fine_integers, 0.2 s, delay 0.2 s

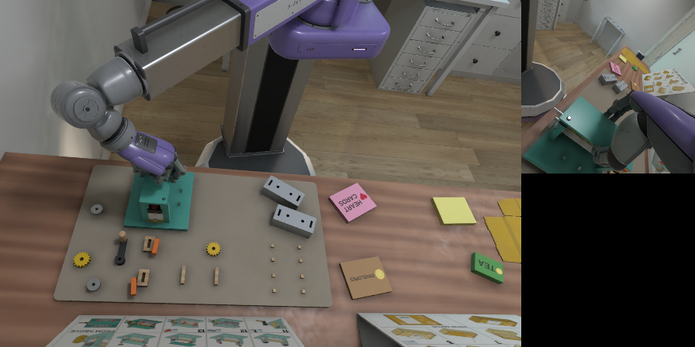R 442 -457 125, 0 0 -100, 22 98 0, 49, tips 16 14 122, 24 77 123, 7 77 123, -8 29 64, -17 31 56. Base. Camera 885 -457 766, -52 28 -81, 23 96 18
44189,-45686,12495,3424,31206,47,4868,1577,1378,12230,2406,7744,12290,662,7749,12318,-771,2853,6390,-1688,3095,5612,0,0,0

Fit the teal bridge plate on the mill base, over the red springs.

44175,-45598,11558,3424,31204,46,3394,1677,3778,11730,2259,6446,12207,612,6448,12011,-792,2860,6258,-1682,3117,5733,20,-11,0
